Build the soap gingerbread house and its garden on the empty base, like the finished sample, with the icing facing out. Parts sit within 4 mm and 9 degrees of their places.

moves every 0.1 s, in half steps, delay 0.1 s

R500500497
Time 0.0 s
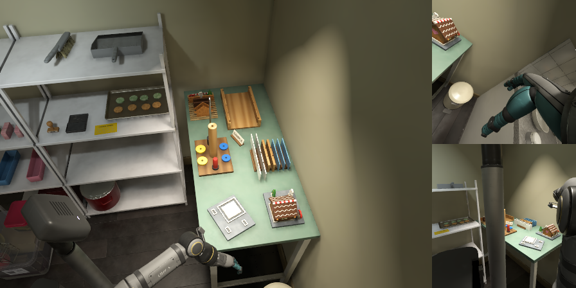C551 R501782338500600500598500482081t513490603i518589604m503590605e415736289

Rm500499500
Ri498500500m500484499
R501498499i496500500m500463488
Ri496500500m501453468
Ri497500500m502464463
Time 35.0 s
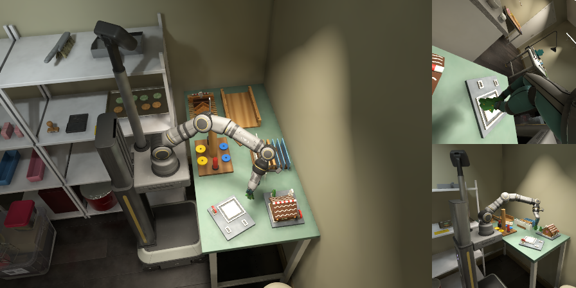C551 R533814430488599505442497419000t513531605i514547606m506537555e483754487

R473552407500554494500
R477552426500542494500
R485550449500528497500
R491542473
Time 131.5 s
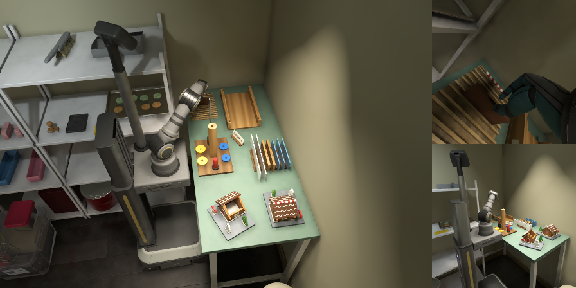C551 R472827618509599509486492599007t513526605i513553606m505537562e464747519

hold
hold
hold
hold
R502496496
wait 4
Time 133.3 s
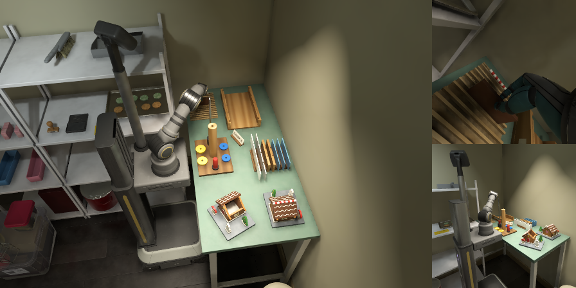C551 R471832617509599510487491599000t513531605i514548607m505537562e464748520

Rt501508496i501491496m500500497
Rt501509497
Rm500500497
R500492497m500500497
R500482497
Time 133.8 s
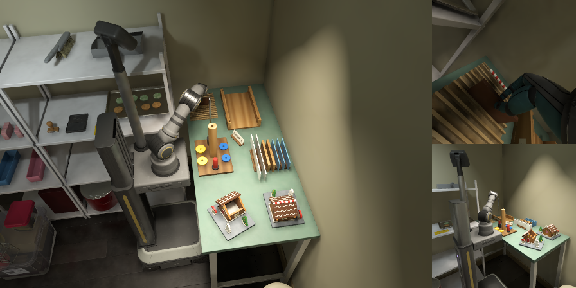C551 R471832617509599510487491599000t513531604i513547605m506537559e464748520

R500466497
R501448499m500500497
R501426499
R501404499
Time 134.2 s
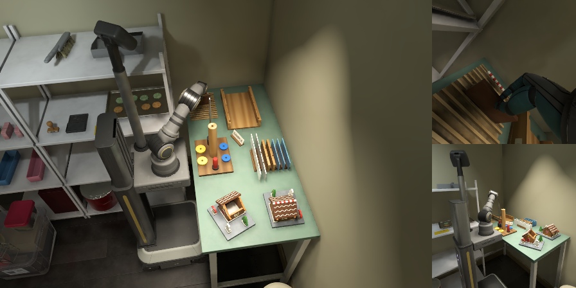C551 R471827617509599510487491599000t513531604i513547605m506537556e463745517

R513386493499502501500
R535376484498504504500
R561378468498514507500
R585392451500524508500
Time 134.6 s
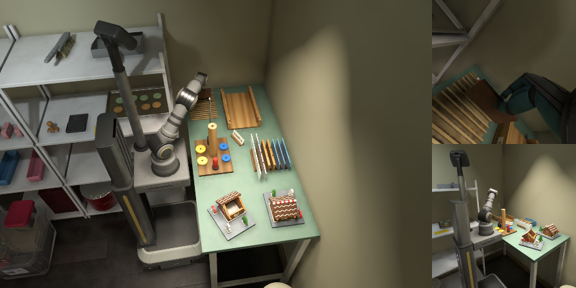C551 R474808616508599509488492599000t513531604i513547605m506537554e461740511

R601410433500536508500
R609428417500546508500
R611444405500554508500
R608454396498558507500
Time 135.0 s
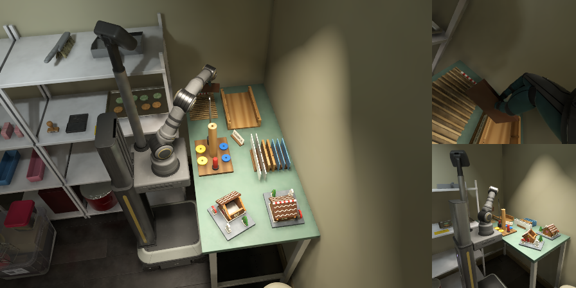C551 R491793605505600508510492599000t513531604i513547605m506537554e458734503

R603462388498560504500
R597468382499560501500
R592476376497562500500
R585480371497562497500
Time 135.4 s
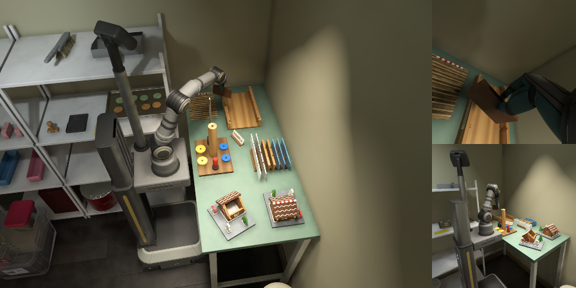C551 R508787586505600506543493590000t513531604i513547605m506537554e450729495

R580484365496564496500
R571486362497562494500
R564490358496562493500
R557494356496562493500
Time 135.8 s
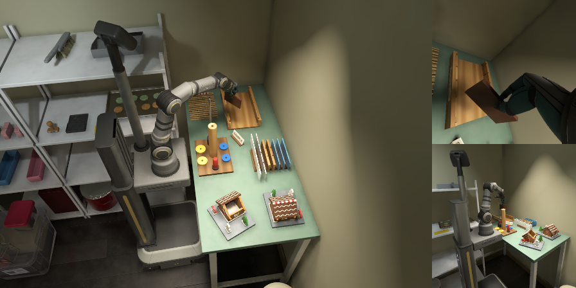C551 R519785567508600502569493572000t513531604i513547605m506537554e443726492

R549498353495562491500
R543500353495560488500
R536502351493558487500
R531504348493558487500
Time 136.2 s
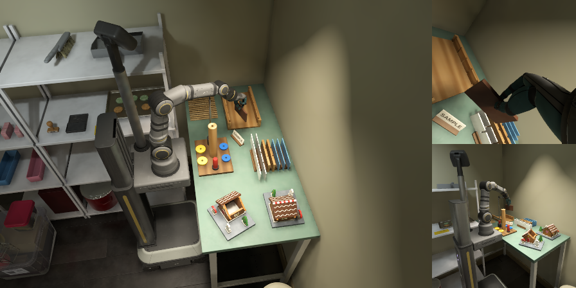C551 R529785540513599496591489540000t513531604i513547605m506537554e434724488

R524508347493558487500
R517510348493558487500
R509514349493556487500
R504514349493554487500
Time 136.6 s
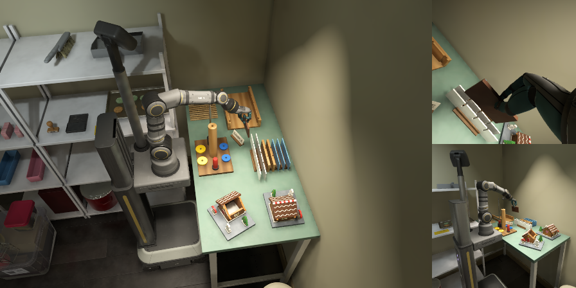C551 R533786514518598488598483508000t513531604i513547605m506537554e428724487

R497516347495554486500
R494518347495554486500
R487520348495552486500
R483524349493552487500
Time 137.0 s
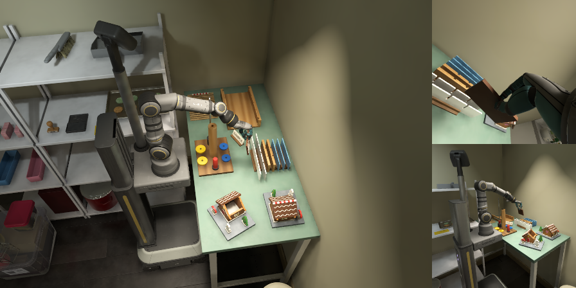C551 R532788491520596480595476481000t513531604i513547605m506537554e425724487

R478526351493550487500
R474528352493550487500
R470532353493550487500
R467534356495548486500
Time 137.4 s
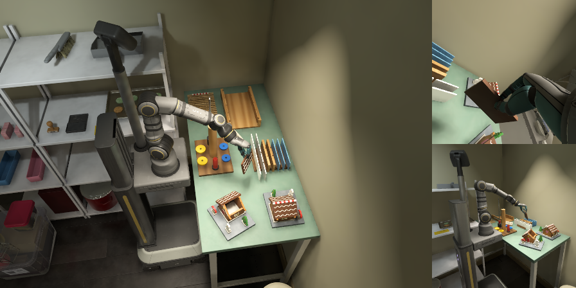C551 R528793463520593470582467453000t513531604i513547605m506537554e425724487

R462540357496548487500
R461544361495546488500
R461552370496544490500
R463556384496538490500
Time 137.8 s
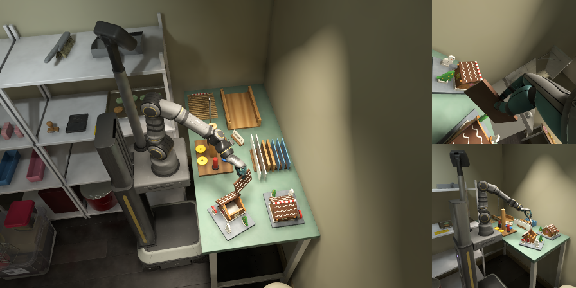C551 R522799442518591463566461436000t513531604i513547605m506537554e430724485

R468560407496532493500
R477560431497522494500
R487556457499514496500
R494546479499508499500
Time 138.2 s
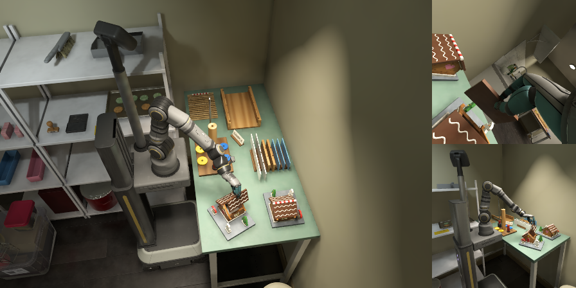C551 R517809424514590458550457425000t513531604i513547605m506537554e439725480

R497532491
hold
hold
hold
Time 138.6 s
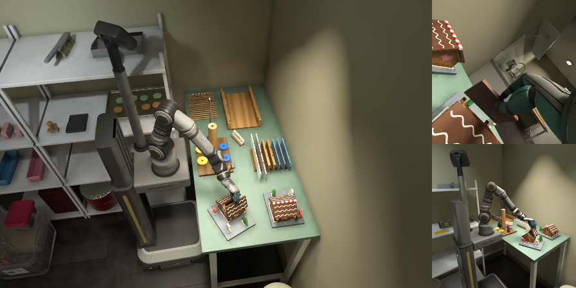C551 R516815421513589457547456423000t513531604i513547605m506537554e444726477

hold
hold
hold
R500502500
hold
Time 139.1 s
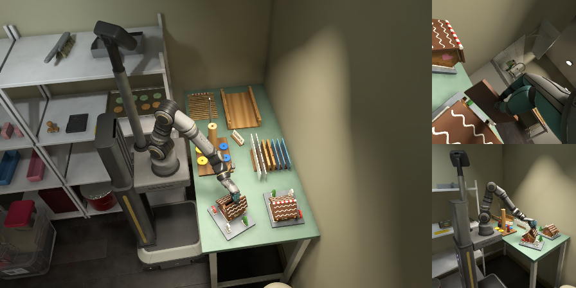C551 R516815422513589457547456423000t513531604i513547605m506537554e444726477

hold
R503500500
hold
hold
hold
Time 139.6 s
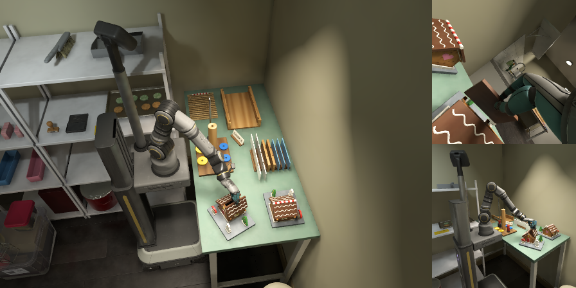C551 R516815422513589457547456423000t513531604i513547605m506537554e445727477

R500500500501502499500
R500502500503504500500
R501504501503506500500
R501506501
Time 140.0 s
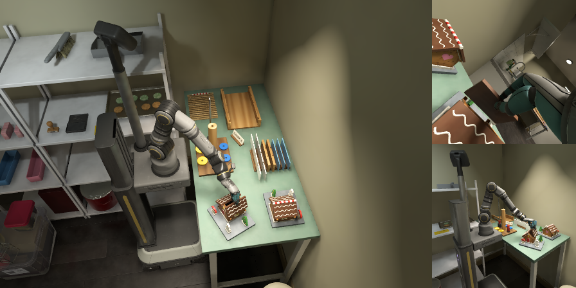C551 R516816422513590458546457422000t513531604i513547605m506537554e445727477

R503508500
R501510499
R501510499
R500510500e506504489
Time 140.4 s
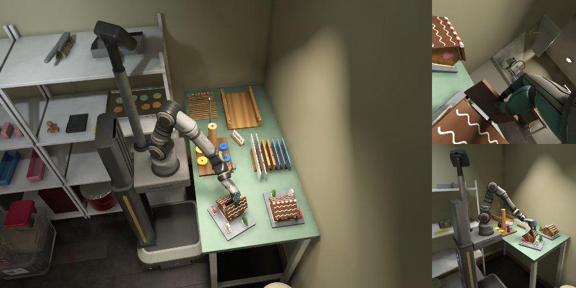C551 R516817422512590458545457422000t513531604i513547605m506537554e446727476

R500508500
hold
hold
hold
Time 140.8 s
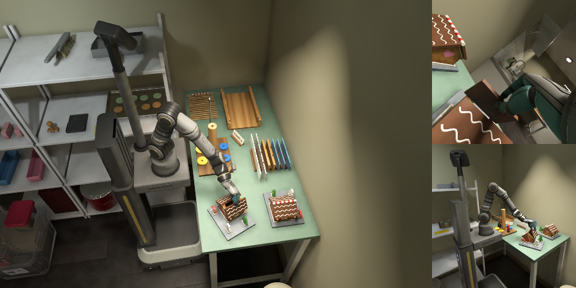C551 R516818422512590458545457421000t513531604i513547605m506537554e447727475

Rt500506498i501494498m500501499
Rt500502499i500498499m500500499
R498500504t500499500i500501500m500499500
R498502507t500499500i500501500m500499501
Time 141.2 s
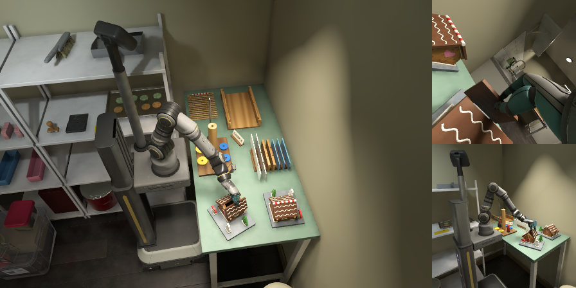C551 R516818422512590458545457421000t512530604i513548605m506537554e447727475

R495502510t500498500i500502500
R495502510t500498500i499502500
R494500508t500496500i499505500m500500501
R495498510m500499503
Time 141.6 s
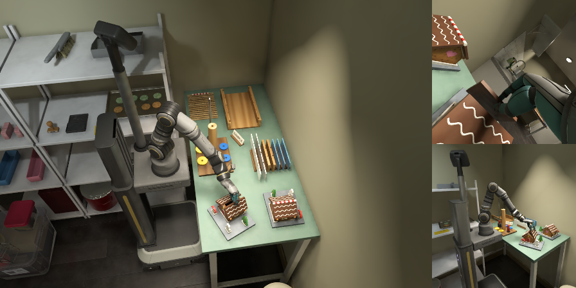C551 R515819424512590458545457422004t512527605i513550605m506536555e446727476

R495496510m500498503
R495494510m500500505
R494492508
R494488508m500501503
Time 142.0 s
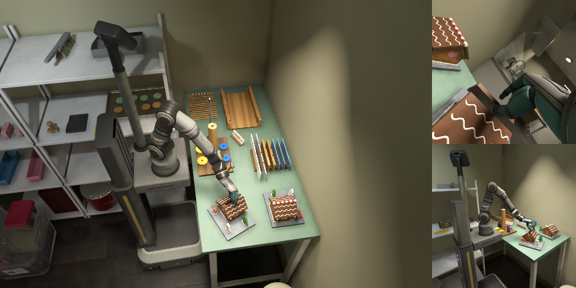C551 R514818425512590458545457422007t512525605i513554606m506535559e445727476

R497480506
R498468504t500499500i500501500m499500502
R501450501
R503432506m500501501
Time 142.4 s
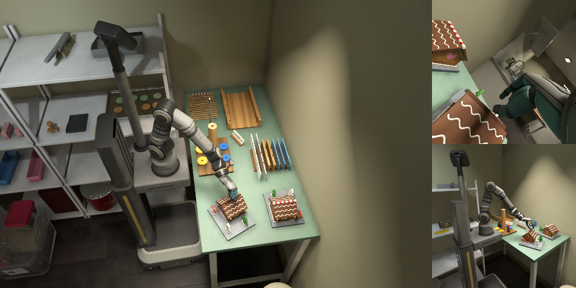C551 R513814426512590458545457422008t512525605i513554606m505536562e442726478

R513426529501492501500
R525428562503480506500
R538440599505468509500
R544448623507460510500
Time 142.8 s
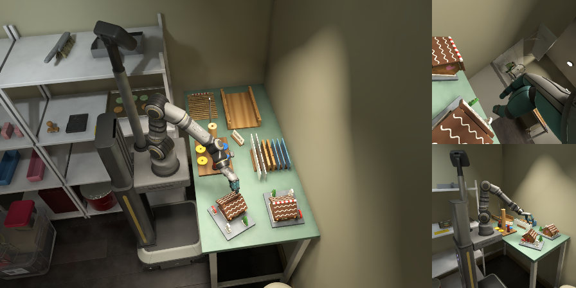C551 R516801434514591460553459425009t512524605i513555606m506537562e431724485

R546456637508456512500
R543460643508452512500
R540462646508450512500
R537460646508450512500
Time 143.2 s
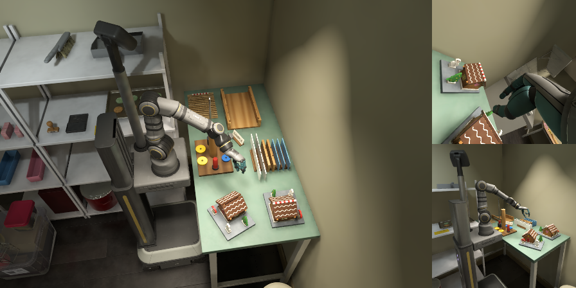C551 R524794458517593468573466441009t512524605i513555606m506537562e424724488

R535460646509450513500
R530462647509448513500
R526464648511446512500
R520464651511446512500
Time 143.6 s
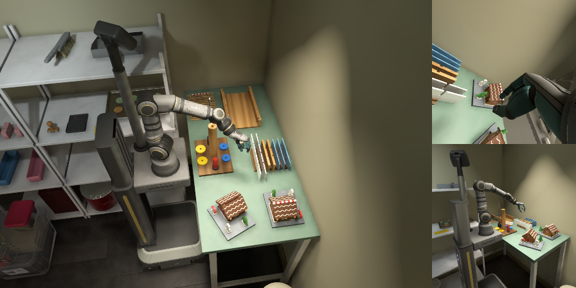C551 R529788483518596479589475463009t512524605i513555606m506537562e422724488

R515464650512444510500
R509466650511444509500
R503468650511442509500
R496470651511442509500
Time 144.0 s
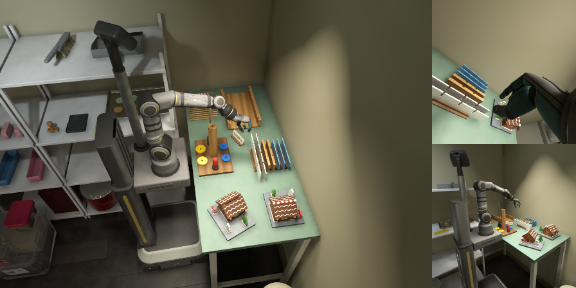C551 R531782509518598490598481493009t512524605i513555606m506537562e424724487

R489472650511440509500
R481474649510440507500
R474476648508440506500
R467478649510440505500
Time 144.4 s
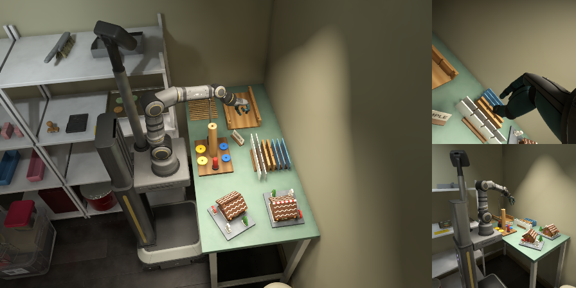C551 R528778535515599501596485525009t512524605i513555606m506537562e429724487

R460482647510440505500
R453486646508438503500
R446492644507440502500
R438496642506440500500
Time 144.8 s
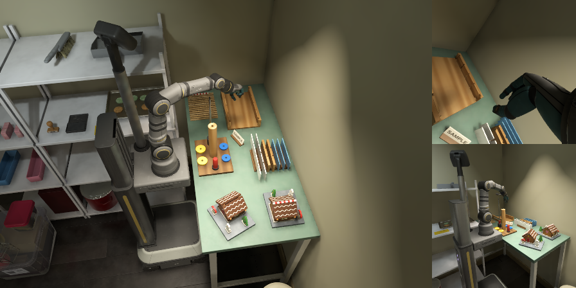C551 R521775557511599509584485553009t512524605i513555606m506537562e433724489

R433502639504442499500
R427506636503444497500
R425514633500444497500
R420518632500446497500
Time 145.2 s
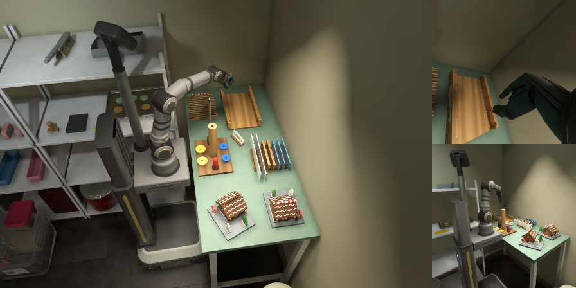C551 R508776584508599514558484580009t512524605i513555606m506537562e442726495

R419526630500448497500
R416534627500450494500
R415544623499452493500
R415552620499454493500
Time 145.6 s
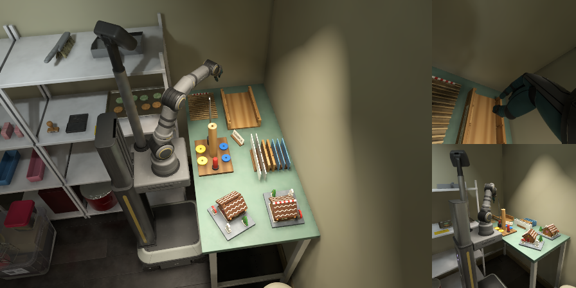C551 R496780604506599515535484592009t512524605i513555606m506537562e449730501

R417564616499456493500
R420576610497458494500
R426590602496462493500
R432600594496466493500
